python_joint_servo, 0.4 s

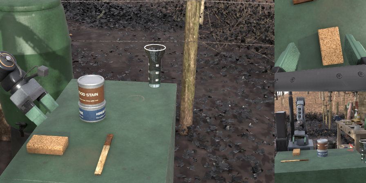R joints 92 -8 144 -78 3 -106, 38 -379 1007, -7 -68 -73, -100 1 8, 91. Torso joints 482. Camera -1025 -796 1561, 91 12 -40, 13 -99 0
arm.servo_j([1.604, -0.144, 2.518, -1.369, 0.049, -1.844])
arm.gripper.move(0.091)
torso.move(0.482)

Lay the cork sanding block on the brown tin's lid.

arm.servo_j([1.746, -0.064, 2.437, -1.998, -0.145, -1.284])
